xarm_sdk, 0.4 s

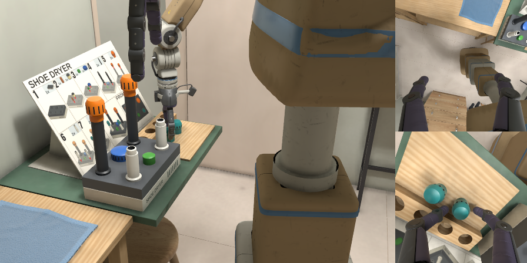R 333 -458 42, 0 1 -100, -27 96 0, 47, tips 0 -33 146, 0 31 147. L 266 222 502, 0 0 -100, 0 -100 0, 126, tips 0 75 146, 0 -74 147. Base. Camera 169 769 666, 5 -89 -45, -100 -6 -1
right.set_servo_cartesian([333.5, -458.4, 42.5, 179.8, 0.3, -164.3])
right.set_gripper_position(320)
right.move_thumb(0.0, -32.6, 145.7)
right.move_index(0.0, 31.5, 146.6)
left.set_servo_cartesian([266.2, 221.7, 502.2, -180.0, 0.1, 0.1])
left.set_gripper_position(850)
left.move_thumb(0.0, 74.6, 146.0)
left.move_index(0.0, -74.0, 146.6)
base.move(0.0, 0.0, 0.0)

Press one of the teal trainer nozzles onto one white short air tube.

right.set_servo_cartesian([333.1, -458.1, 40.7, 179.9, 0.3, -164.3])
right.set_gripper_position(264)
right.move_thumb(0.0, -28.6, 145.7)
right.move_index(0.0, 26.5, 146.6)
